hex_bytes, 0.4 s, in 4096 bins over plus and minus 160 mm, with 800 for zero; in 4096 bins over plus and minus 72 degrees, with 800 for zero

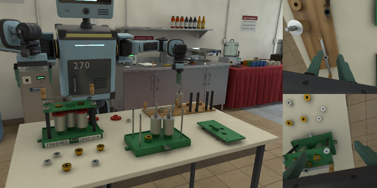R -445 215 930, 0 100 1, -92 1 -39, 110. L 246 311 1444, 1 100 0, -8 0 -100, 34. Base. Camera 540, 0 27 96, 100 -1 0

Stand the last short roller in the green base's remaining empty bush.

8008008008008008000008C33A88AB8087FA85BB17800800800
